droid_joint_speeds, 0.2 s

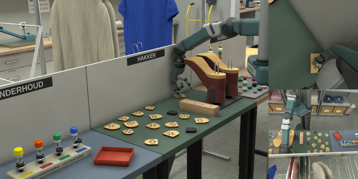R joints -47 84 35 62 -17, 484 464 846, -27 -55 -79, 34 71 -62, 47, tips 15 4 124, 15 89 125, 6 43 74. Torso joints 738. Base. Camera -1530 538 1440, 96 10 -28, 9 -99 -4

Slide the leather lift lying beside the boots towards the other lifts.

[-0.06, -0.04, 0.07, -0.06, -0.39, 0.49, 0.000, 0.000, 0.000, 0.000, 0.000, 0.000, 0.000, 0.000, 0.000, 0.000, 0.000, 0.000, 0.00]
